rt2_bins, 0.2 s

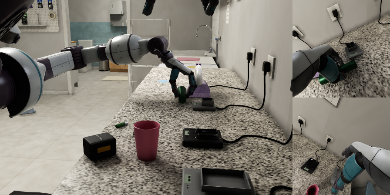R 694 -6 397, 0 0 -100, 100 0 0, 119, tips 21 -14 152, 30 130 154, 6 130 155. L 693 587 42, 0 -16 -99, -100 -6 1, 26, tips 21 -35 153, 30 -81 154, 6 -82 154. Camera 725 -713 370, -15 96 -26, 99 15 -1

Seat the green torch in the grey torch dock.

0 128 128 128 128 128 128 0 128 128 128 128 128 128 128 128 128 128 128 154 136 124 124 230 128 128 128 128 128 128 128 128 128
